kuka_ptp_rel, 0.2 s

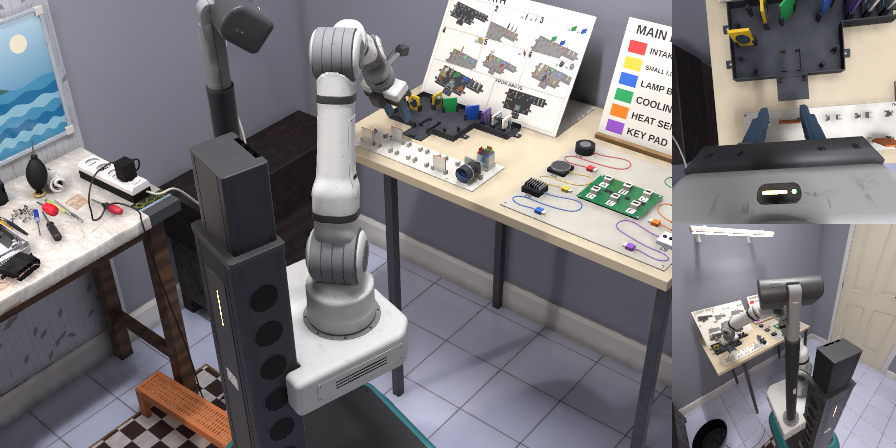R joints -47 12 109 -22 39 47, 469 349 875, 43 12 -89, 25 -97 -1, 44. Torso joints 273. Base. Camera -692 -1308 1968, 41 71 -57, 84 -54 -7

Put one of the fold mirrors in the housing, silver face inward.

PTP_REL {A1 -0.27, A2 -1.24, A3 2.67, A4 -0.83, A5 -1.23, A6 1.23}
